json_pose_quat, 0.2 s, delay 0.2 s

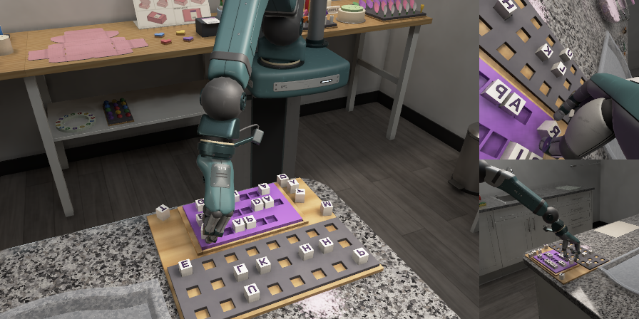R 586 -362 47, -20 -26 -94, 98 -14 -17, 17, tips 15 25 124, 15 70 126, 6 43 73. Base. Camera 1143 -484 561, -80 26 -54, 31 95 0
{"arm": {"position": [0.586, -0.362, 0.047], "rotation": [0.028, 0.735, 0.657, -0.164], "gripper": 0.017, "thumb": [0.015, 0.025, 0.124], "index": [0.015, 0.070, 0.126], "middle": [0.006, 0.043, 0.073]}, "base": [0.000, 0.000, 0.000]}

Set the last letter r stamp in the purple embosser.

{"arm": {"position": [0.586, -0.362, 0.066], "rotation": [0.028, 0.736, 0.657, -0.164], "gripper": 0.015, "index": [0.015, 0.068, 0.126]}}
